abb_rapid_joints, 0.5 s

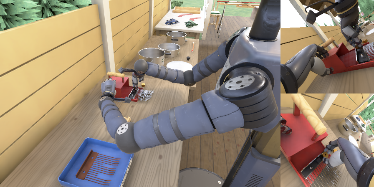R joints 35 13 -37 93 -9 -113 80, 569 -188 41, 2 -2 -100, 55 -84 3, 19, tips 14 30 124, 23 65 125, 6 62 125, -10 43 56, -22 42 51. L joints 57 19 -78 62 -8 19 67, 657 -69 67, 35 -63 -69, -33 61 -72, 48, tips 15 -15 124, 21 -78 125, 4 -79 125, -13 -79 122, -28 -81 110. Torso joints 737. Base. Camera 157 630 628, 35 -74 -57, -91 -42 0
T_ROB_R: MoveAbsJ [35.4,12.9,-36.8,93.5,-9.4,-112.6,80.4], vmax, fine, tool0;
T_ROB_R: g_MoveTo 18.7;
T_ROB_R: Set_thumb [13.8,29.6,124.0];
T_ROB_R: Set_index [23.1,64.5,124.6];
T_ROB_R: Set_middle [6.4,62.1,125.1];
T_ROB_R: Set_ring [-10.1,42.8,55.6];
T_ROB_R: Set_little [-21.9,41.8,50.6];
T_ROB_L: MoveAbsJ [57.4,19.3,-78.4,62.2,-8.0,19.1,66.8], vmax, fine, tool0;
T_ROB_L: g_MoveTo 48.2;
T_ROB_L: Set_thumb [15.1,-15.2,124.4];
T_ROB_L: Set_index [21.4,-78.2,125.1];
T_ROB_L: Set_middle [4.0,-78.5,125.2];
T_ROB_L: Set_ring [-12.8,-78.9,121.7];
T_ROB_L: Set_little [-27.8,-80.7,109.7];
Set_torso [736.9];
Set_base [0.0,0.0,0.0];

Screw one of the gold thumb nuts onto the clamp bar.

T_ROB_R: MoveAbsJ [36.8,13.3,-36.4,94.5,-8.1,-113.6,77.6], vmax, fine, tool0;
T_ROB_R: g_MoveTo 35.4;
T_ROB_R: Set_thumb [14.3,22.2,124.2];
T_ROB_R: Set_index [23.0,72.6,124.7];
T_ROB_R: Set_middle [6.4,72.9,125.2];
T_ROB_R: Set_ring [-10.1,41.9,57.6];
T_ROB_R: Set_little [-21.9,40.8,51.6];
T_ROB_L: MoveAbsJ [57.9,18.4,-80.4,60.2,-8.1,19.1,68.0], vmax, fine, tool0;
T_ROB_L: g_MoveTo 33.2;
T_ROB_L: Set_thumb [15.2,-14.9,124.3];
T_ROB_L: Set_index [20.6,-77.2,125.1];
T_ROB_L: Set_middle [5.1,-58.6,120.9];
T_ROB_L: Set_ring [-12.9,-79.0,121.7];
T_ROB_L: Set_little [-27.7,-80.9,109.7];
Set_base [-0.2,0.0,0.0];
